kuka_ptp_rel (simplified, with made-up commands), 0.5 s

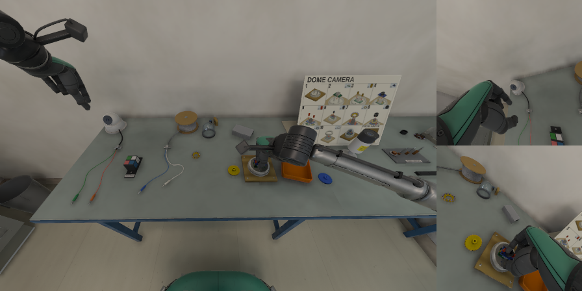R joints 66 55 -64 128 34 -83 67, 497 -139 775, 1 0 -100, 100 0 1, 5, tips 15 31 125, 16 60 125, 6 44 74, -10 41 66, -21 39 59. L joints 85 68 -50 104 56 -93 55, 579 383 954, 0 0 -100, -87 -49 0, 14, tips 15 -26 125, 15 -67 126, 6 -43 75, -10 -40 66, -22 -39 60. Torso joints 143. Base. Head 0 32. Camera 199 1 1178, 68 0 -73, 0 -100 0

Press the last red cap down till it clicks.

R: PTP_REL {A1 1.03, A2 0.29, A3 1.66, A4 1.85, A5 0.51, A6 -1.17, A7 0.36}
R: GRIP(8.6)
R: SET_index({index_x -0.1, index_y 2.1, index_z 0.2})
L: PTP_REL {A1 -0.21, A2 0.60, A3 0.17, A4 0.57, A5 0.30, A6 0.17, A7 0.18}
L: GRIP(13.8)
